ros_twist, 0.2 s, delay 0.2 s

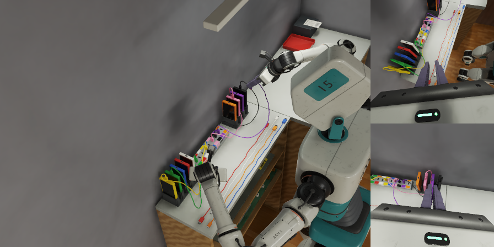R 523 -259 245, 64 0 -77, 0 -100 0, 6. L 421 258 231, 27 -49 -83, -89 -45 -2, 19. Base. Camera -141 1035 1544, 44 -53 -72, -83 -55 -11

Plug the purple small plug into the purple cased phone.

right_twist: {linear: {x: 0.001, y: -0.003, z: 0.003}, angular: {x: 0.00, y: 0.00, z: 0.00}}
right_gripper: {position: 0.000}
left_twist: {linear: {x: 0.000, y: 0.000, z: 0.000}, angular: {x: 0.00, y: 0.00, z: 0.00}}
left_gripper: {position: 0.019}
cmd_vel: {linear: {x: 0.000, y: 0.000}, angular: {z: 0.00}}
